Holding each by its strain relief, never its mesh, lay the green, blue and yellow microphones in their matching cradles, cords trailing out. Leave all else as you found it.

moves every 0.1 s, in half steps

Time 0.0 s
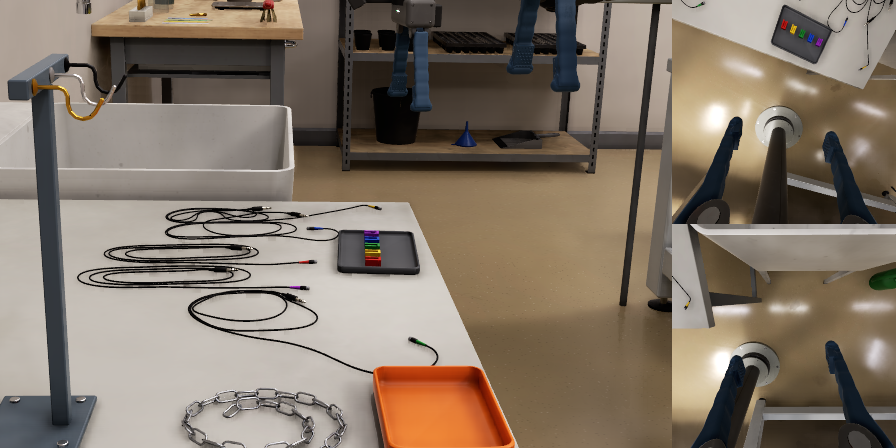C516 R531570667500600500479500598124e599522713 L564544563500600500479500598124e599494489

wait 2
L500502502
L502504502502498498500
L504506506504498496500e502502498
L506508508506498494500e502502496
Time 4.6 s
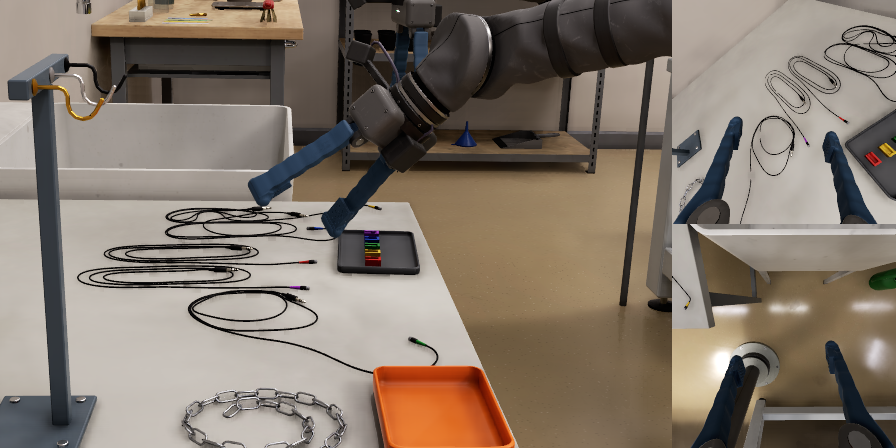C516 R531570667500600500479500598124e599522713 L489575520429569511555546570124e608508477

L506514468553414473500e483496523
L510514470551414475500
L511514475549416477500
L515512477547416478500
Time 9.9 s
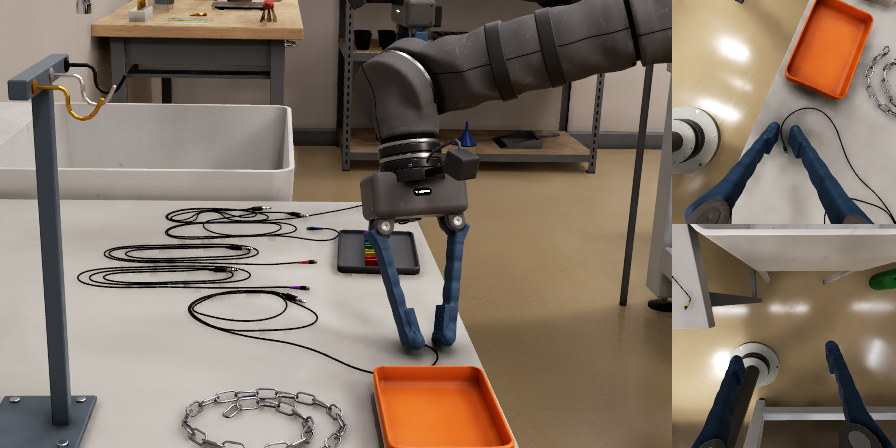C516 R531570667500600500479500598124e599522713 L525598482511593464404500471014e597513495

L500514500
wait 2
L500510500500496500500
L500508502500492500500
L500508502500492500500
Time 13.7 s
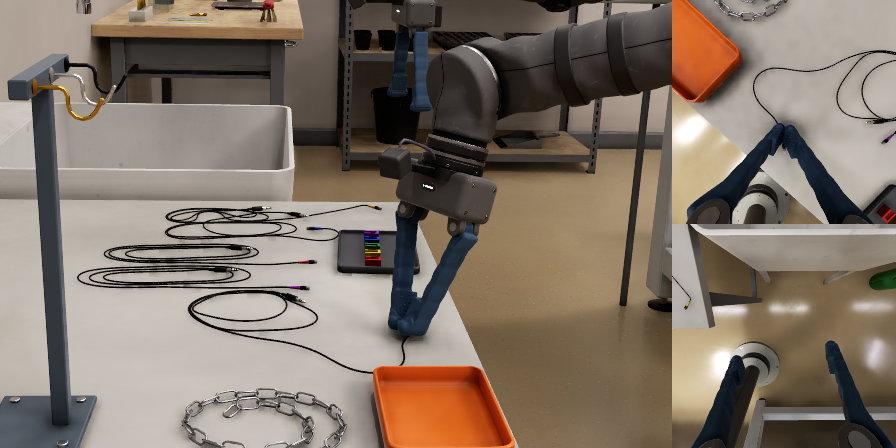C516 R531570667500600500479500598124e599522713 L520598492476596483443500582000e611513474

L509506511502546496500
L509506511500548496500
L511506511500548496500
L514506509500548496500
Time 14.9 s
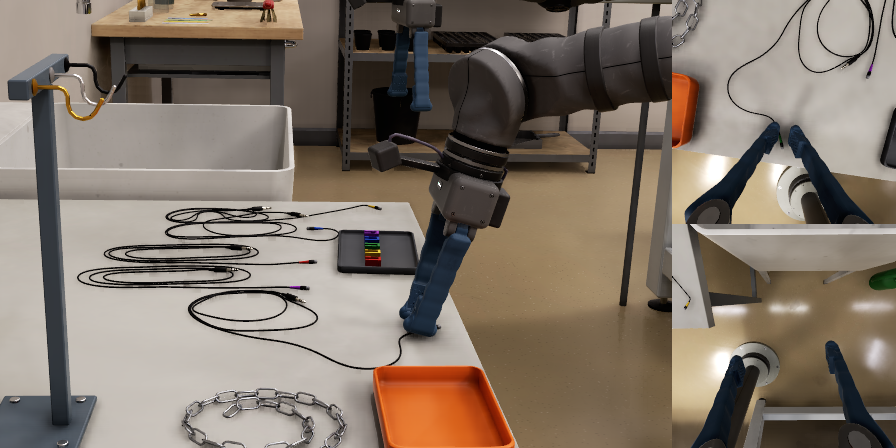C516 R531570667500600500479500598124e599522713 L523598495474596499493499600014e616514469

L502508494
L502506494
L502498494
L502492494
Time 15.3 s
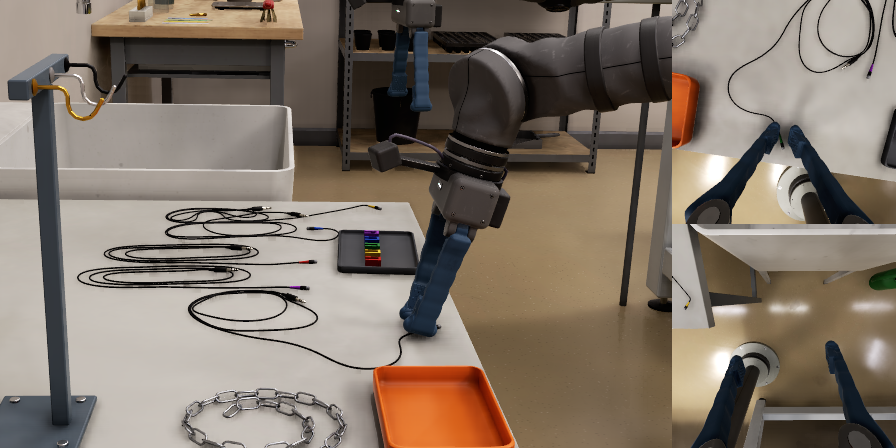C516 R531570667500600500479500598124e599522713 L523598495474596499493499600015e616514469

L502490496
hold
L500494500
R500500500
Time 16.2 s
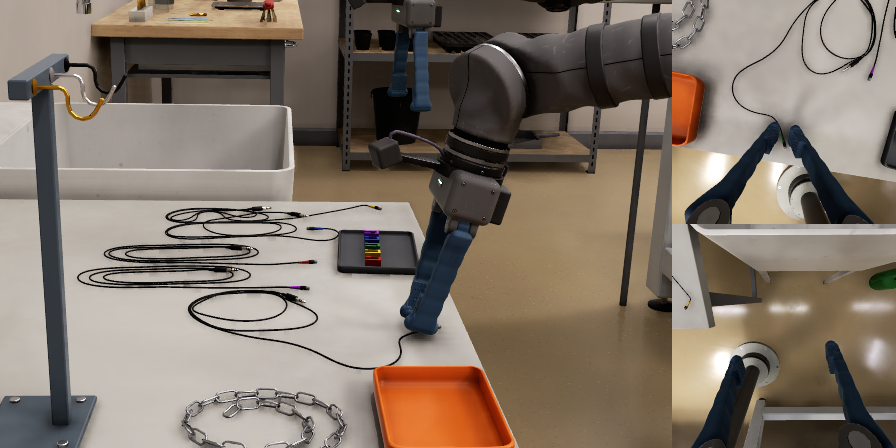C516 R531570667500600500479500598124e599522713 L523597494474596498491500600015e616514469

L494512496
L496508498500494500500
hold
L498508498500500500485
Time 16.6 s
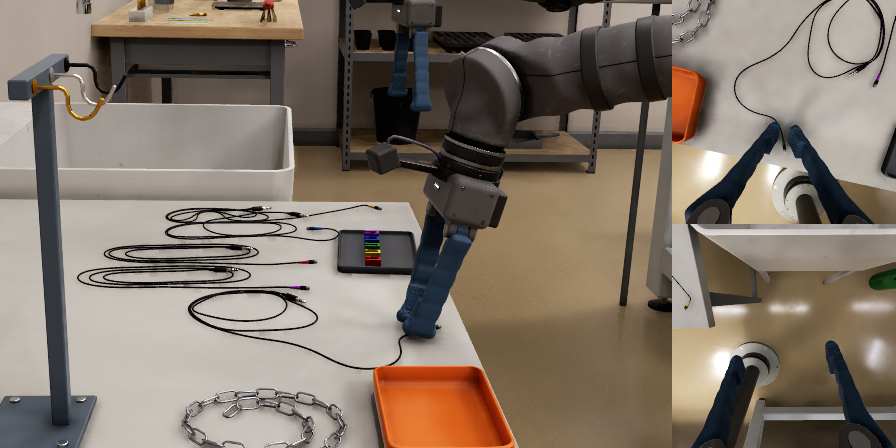C516 R531570667500600500479500598124e599522713 L522598494474597497486500599015e615514470

hold
hold
L498508500500500500500
hold
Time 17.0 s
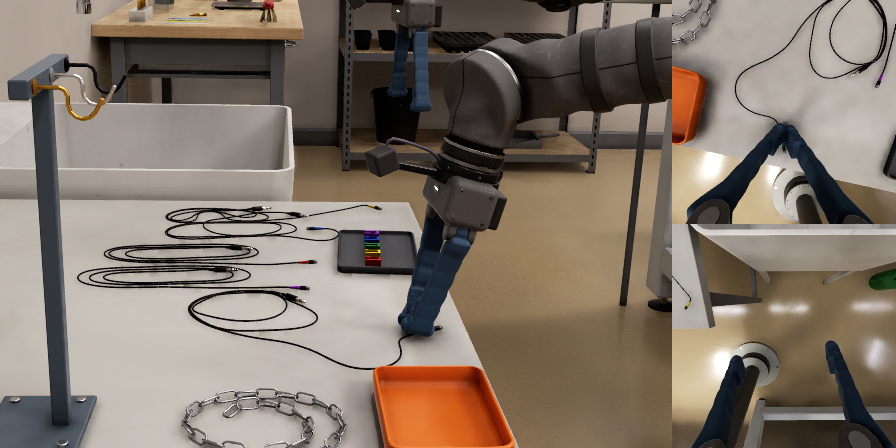C516 R531570667500600500479500598124e599522713 L522599493474597497486500599000e615514470

L500504502
L500504502
hold
hold
L516504501500504500500
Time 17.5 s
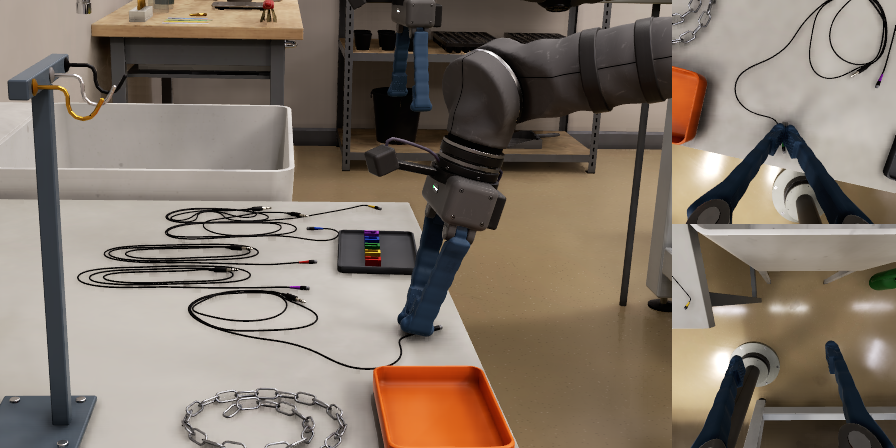C516 R531570667500600500479500598124e599522713 L522599494474597496486500599000e615514470

L532504500500508500500
L548506498500512500500
L554506497500512500500
R500500500 L552506497500510498500
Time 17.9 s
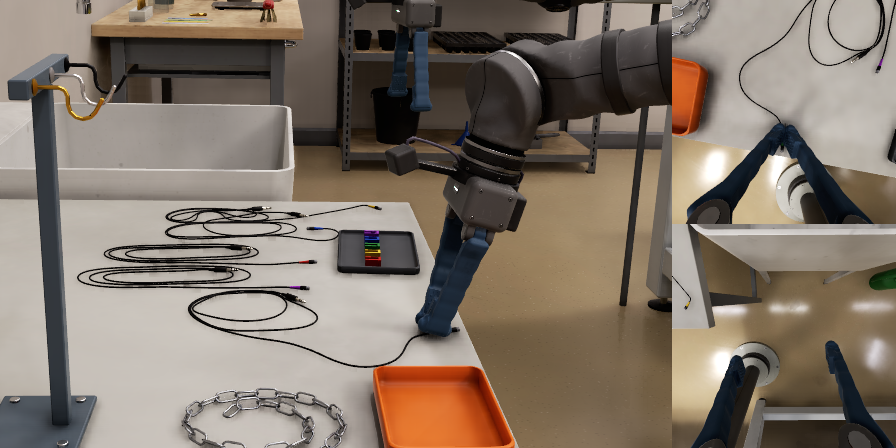C516 R531570667500600500479500598124e599522713 L527598494473596498491500600000e620514465

L544506498
L540506500500504498500
L536506500
L526506499
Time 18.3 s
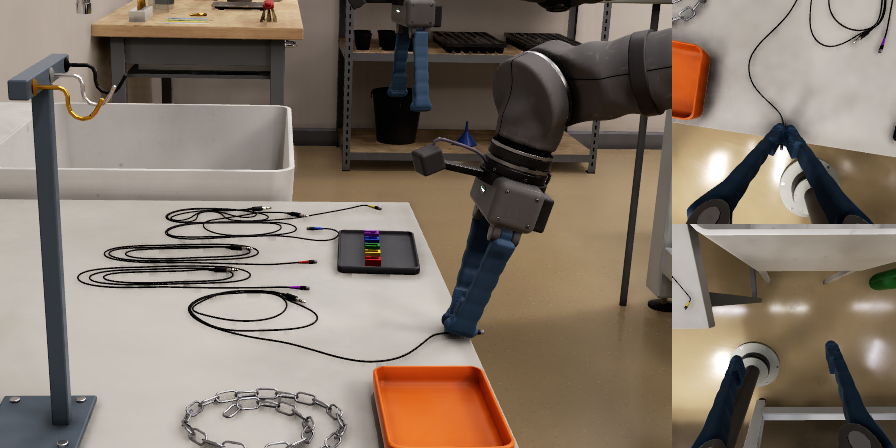C516 R531570667500600500479500598124e599522713 L534599494474596498494500600000e625513461

hold
hold
hold
hold
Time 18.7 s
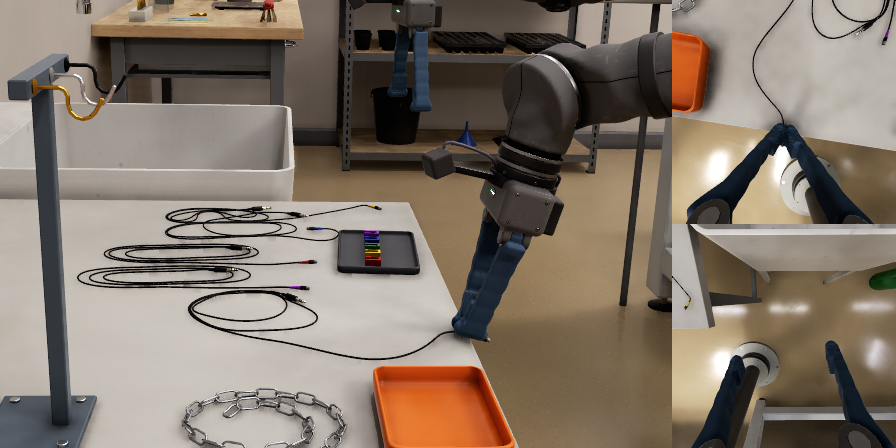C516 R531570667500600500479500598124e599522713 L536599493474597499494500600000e626513461

hold
L500500500
hold
hold
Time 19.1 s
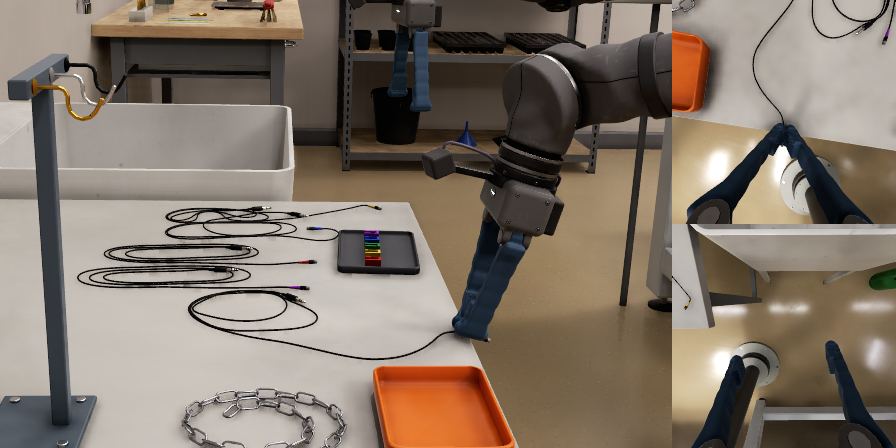C516 R531570667500600500479500598124e599522713 L536599493474597498494500600000e626513461

hold
L500500500500500500515
hold
hold
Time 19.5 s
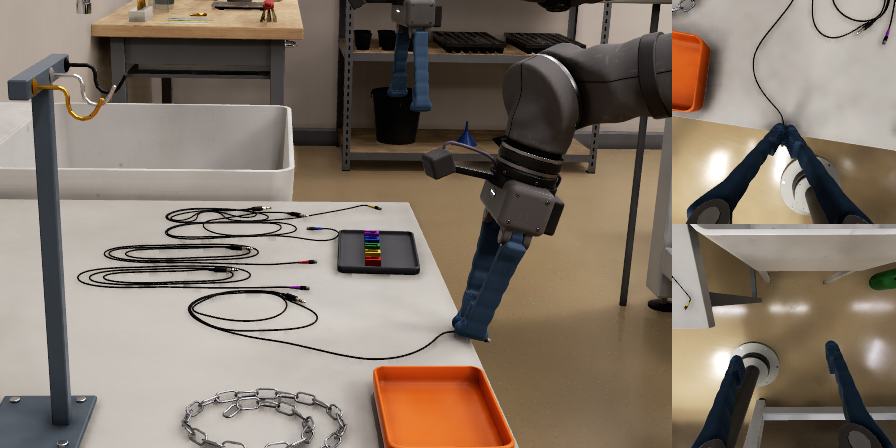C516 R531570667500600500479500598124e599522713 L536599493474597498494500600006e626513460

hold
hold
L500498504500500496500
L502488504501500488500
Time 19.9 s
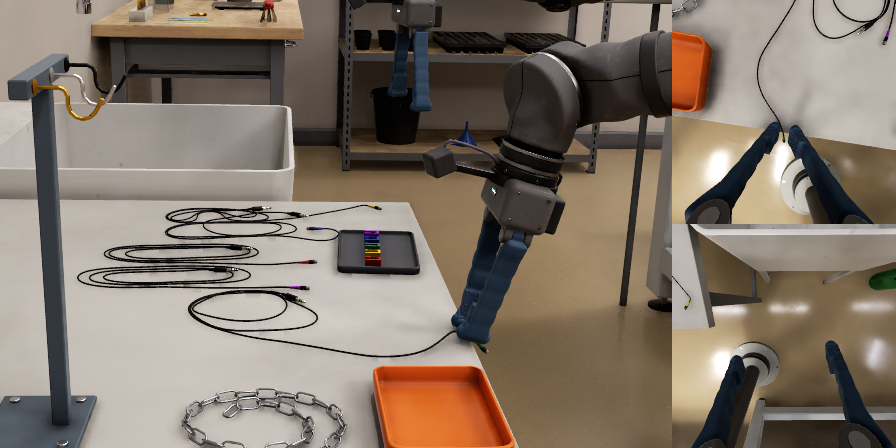C516 R531570667500600500479500598124e599522713 L536599493474597498494500600015e626513461

L506486502501500478500
L510488501502500470500
L514496499502500462500
L514498501502500460500
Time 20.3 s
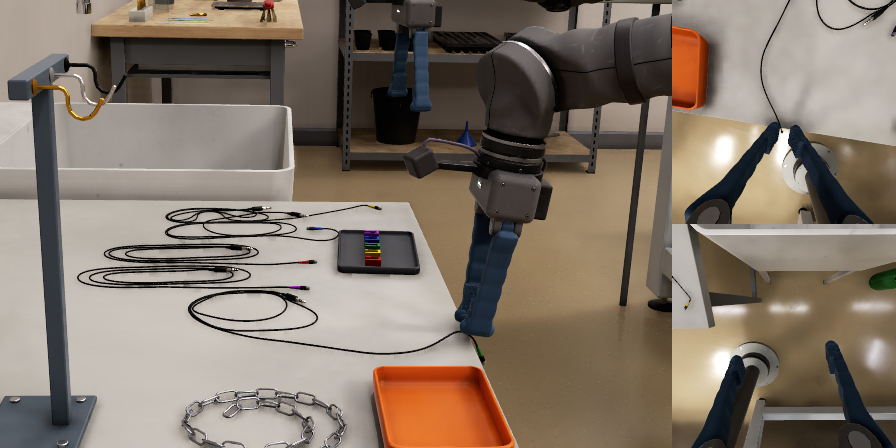C516 R531570667500600500479500598124e599522713 L537597493489599499494500600015e620512465

L514500503502500458500
L514500503502500458500
L514500503502500458500
L514500503502500458500
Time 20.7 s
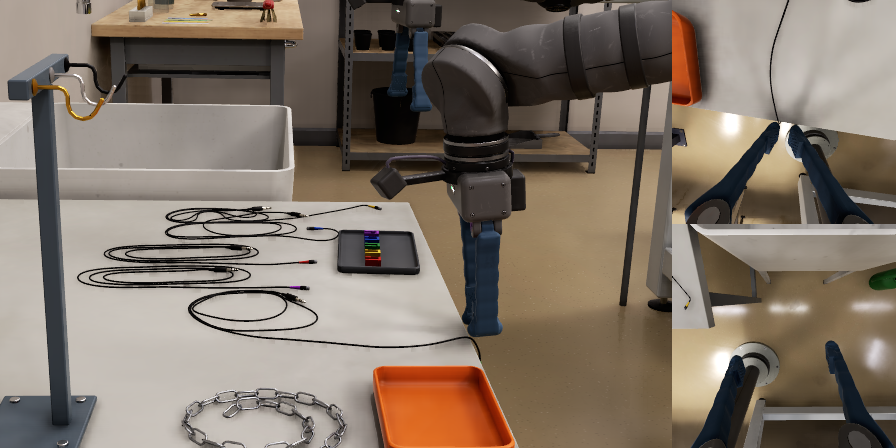C516 R531570667500600500479500598124e599522713 L540597493513599501494500600015e610512474

L510498503502500468500
L506500502501500480500
hold
hold
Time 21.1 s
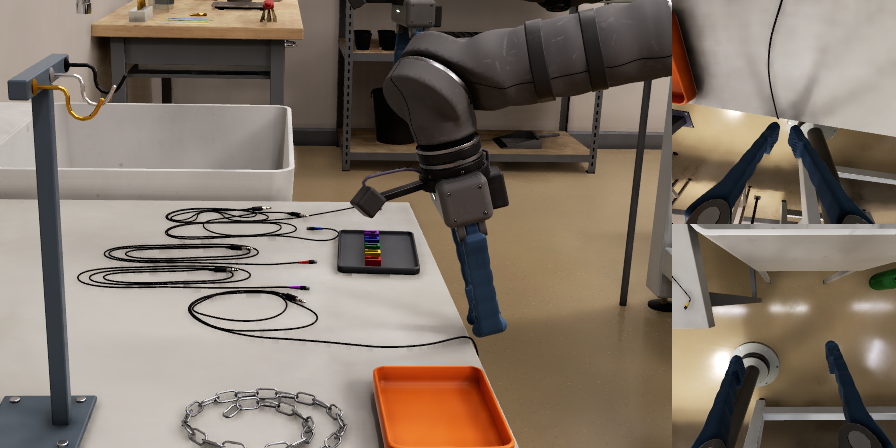C516 R531570667500600500479500598124e599522713 L541597494527596502494500600015e604513483

hold
L500500500
L502502498500500506500
L510506495499500522500
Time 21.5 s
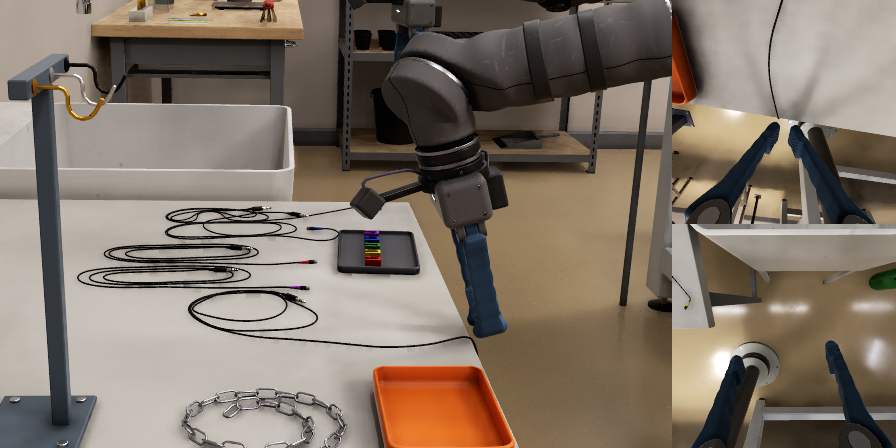C516 R531570667500600500479500598124e599522713 L541597494526596502494500600015e604513483

L519510489498500540500
L525514487497500552500
L523516489497500558500
L516518493499500560500
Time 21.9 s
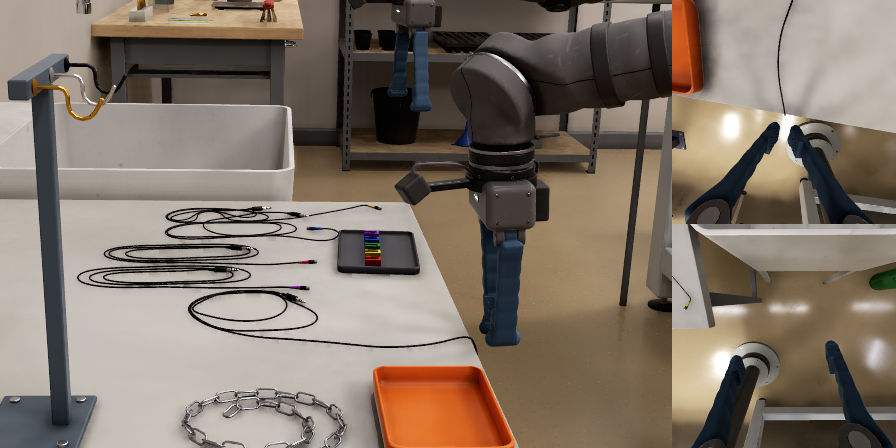C516 R531570667500600500479500598124e599522713 L544600492502600499494501600015e619512466

L510518495499500562500
L504520496499502562500e599514439
L498524500497502562500
L494526502497502562500
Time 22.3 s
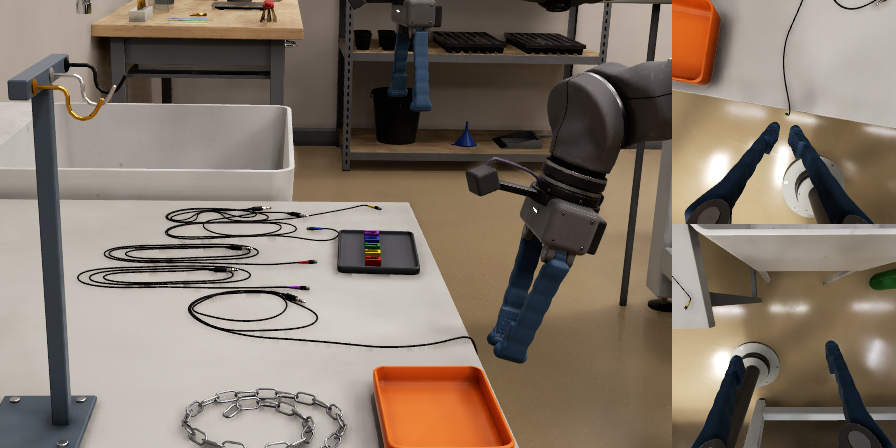C516 R531570667500600500479500598124e599522713 L545603490468595497494501600015e636514455

L492526502497500562500
L490526501499500562500
L488526501499502562500
L488526501497502562500
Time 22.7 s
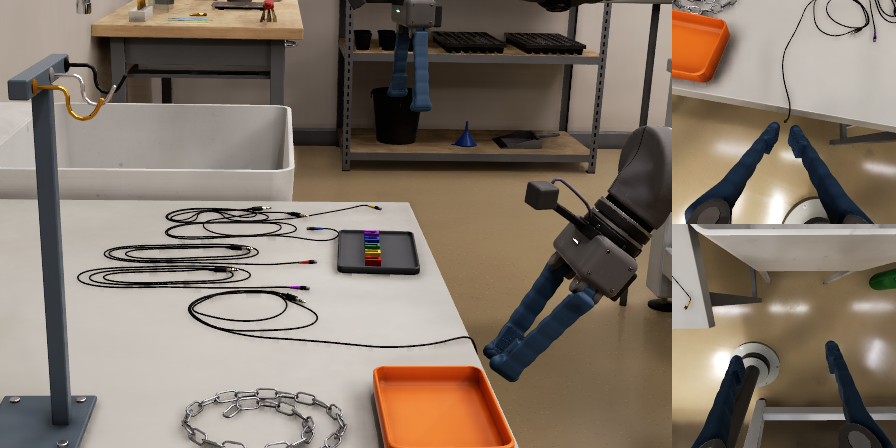C516 R531570667500600500479500598124e599522713 L543607491438578496493500600015e647521451

L492524500497502558500
L496516502498502542500
hold
hold
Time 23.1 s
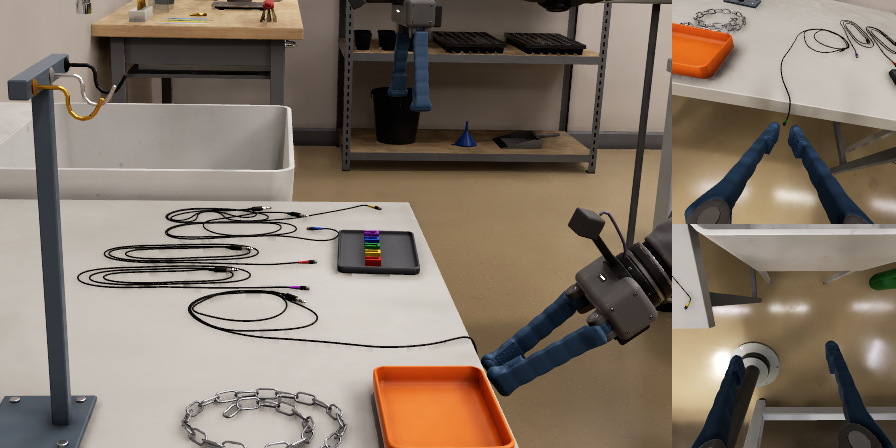C516 R531570667500600500479500598124e599522713 L543610491420560496495500600015e653530451

hold
hold
L498502500
L492502500
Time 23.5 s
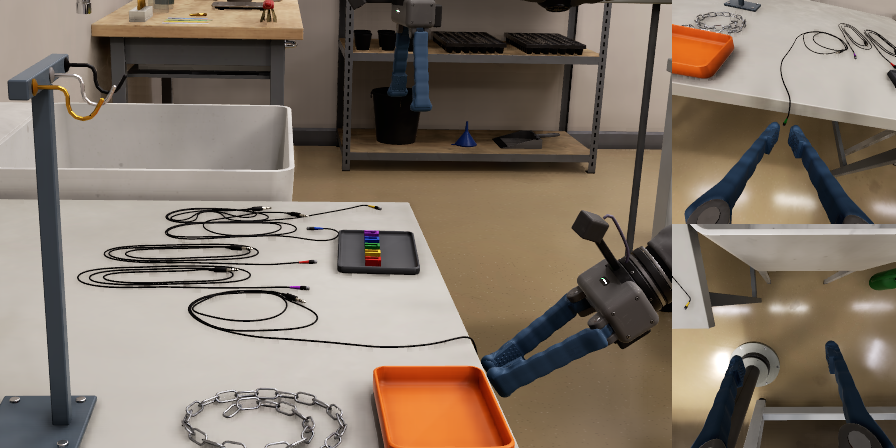C516 R531570667500600500479500598124e599522713 L542610491419559496495500600015e654530451

L486504499500500498500
L480504499
L480506499500500496500
L486504499
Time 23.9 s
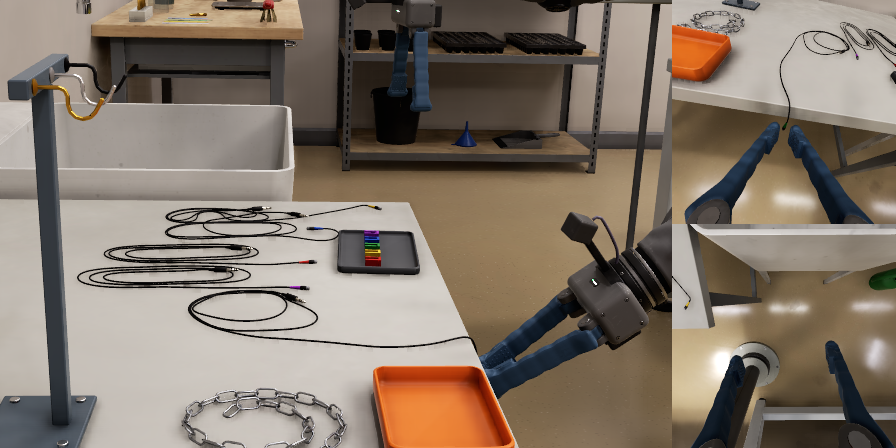C516 R531570667500600500479500598124e599522713 L540611491420560496495500600015e652531452

hold
hold
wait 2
L498500500500500500485
hold
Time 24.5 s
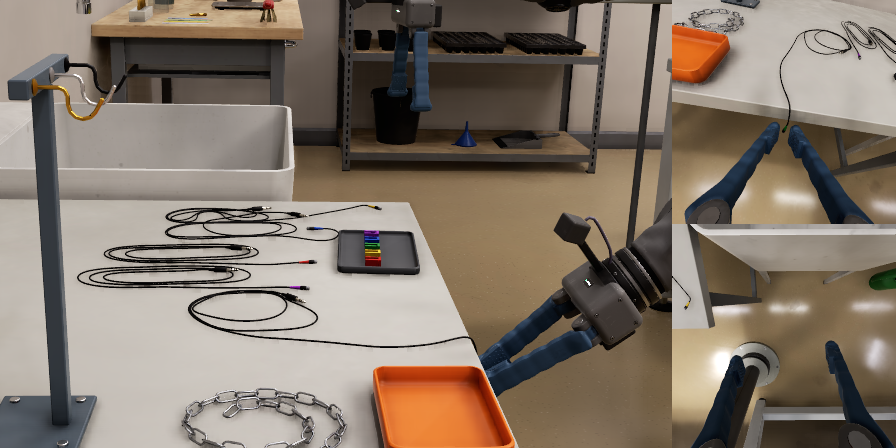C516 R531570667500600500479500598124e599522713 L539611491420560496494500600015e651531452

hold
hold
hold
hold
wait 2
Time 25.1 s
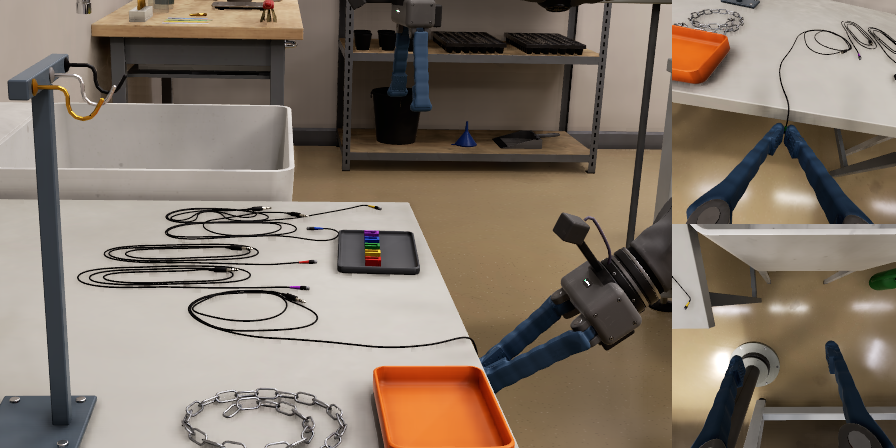C516 R531570667500600500479500598124e599522713 L539611491420560496494500600002e651531453

L510488503500500496500
L520472505501500490500
L524450507501500480500
L522436507501502472500e491432484
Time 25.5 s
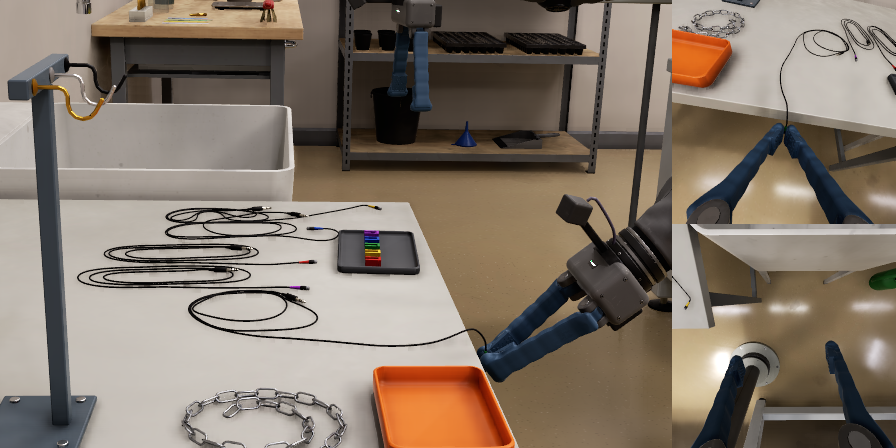C516 R531570667500600500479500598124e599522713 L541606491424565496494500600002e651527451

L514424509502502462500
L501418510502502458500
L477420519502504456500
L452426530502506458500
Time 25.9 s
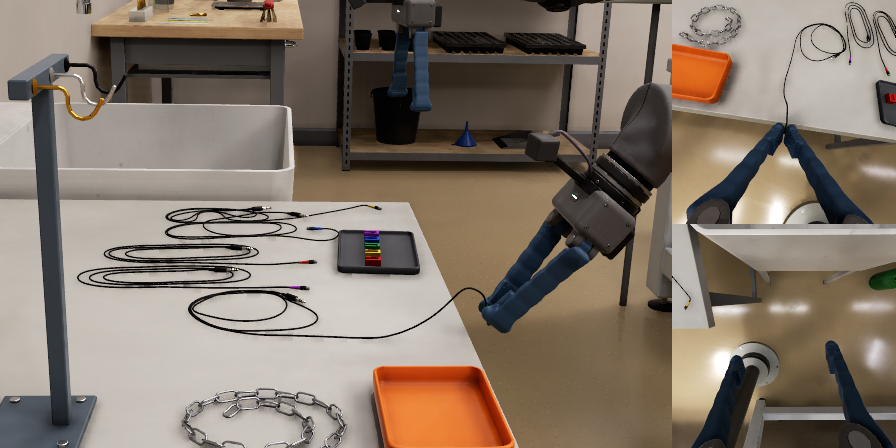C516 R531570667500600500479500598124e599522713 L540594493440580497496500600002e647516450

L424438538502506466500
L408450543501506472500
L398460543501506478500
L394466545501506480500
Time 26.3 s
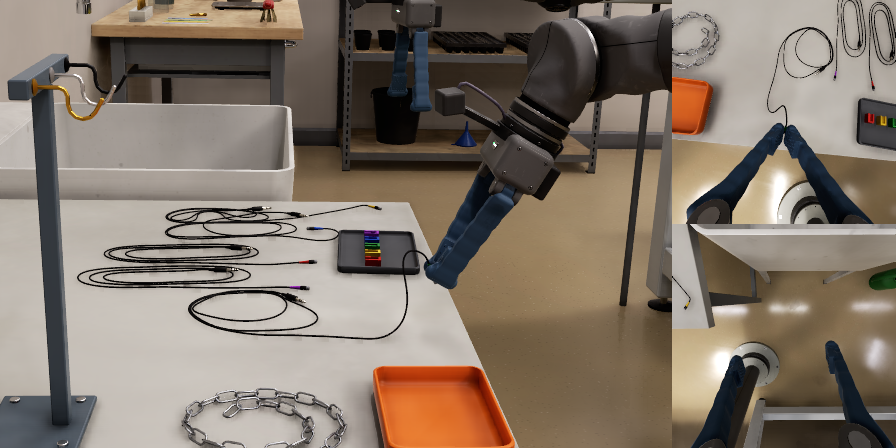C516 R531570667500600500479500598124e599522713 L525586499454589500499500600002e629511458

L395468549499504482500
L401470559499504484500
L416476576e405484593
L431484591500502494500
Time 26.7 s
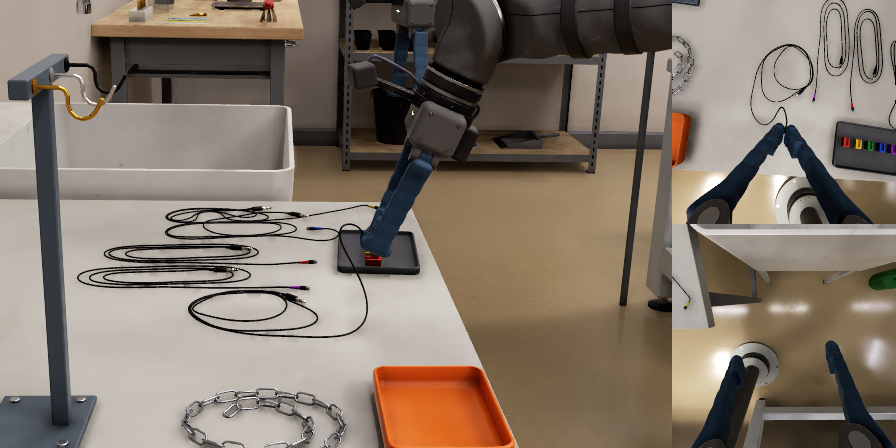C516 R531570667500600500479500598124e599522713 L510581510462592501501500600002e612509473

L449492603
L458496612
L466498614
L470500615498500500500
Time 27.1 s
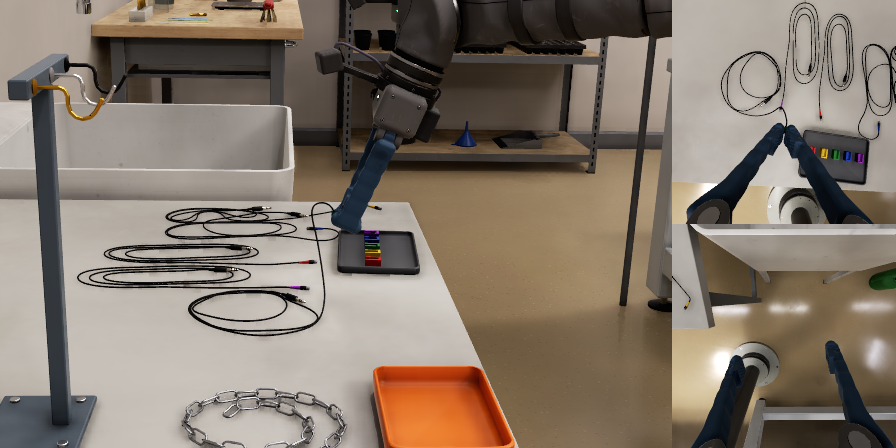C516 R531570667500600500479500598124e599522713 L503581528463593501502500600002e601509486

L480504611498500494500
L496512608499500488500
L517520595499500480500
L538528580499500474500
